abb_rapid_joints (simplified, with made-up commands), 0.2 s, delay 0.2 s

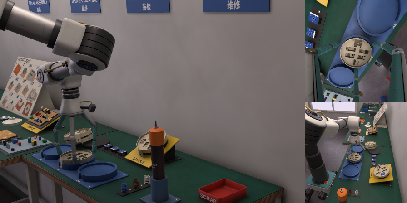R joints 65 27 -106 112 58 -75 -88, 419 -6 820, 0 0 -100, -100 -2 0, 123, tips 0 -68 199, 58 34 200, -58 34 200. Torso joints 490. Camera -186 -1420 1344, 54 81 -23, 83 -56 -6
MoveAbsJ [65.2,26.6,-106.1,112.2,58.0,-75.2,-88.2], v10, fine, tool0;
g_MoveTo 122.8;
Set_thumb [0.0,-68.1,199.1];
Set_index [58.4,34.0,199.6];
Set_middle [-58.4,34.1,199.6];
Set_torso [489.6];

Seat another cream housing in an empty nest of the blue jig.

MoveAbsJ [67.6,25.3,-101.9,115.8,58.2,-78.0,-75.1], v200, fine, tool0;
g_MoveTo 122.7;
Set_thumb [0.0,-68.6,199.1];
Set_index [58.5,34.2,199.5];
Set_middle [-58.9,34.0,199.5];
Set_torso [491.2];
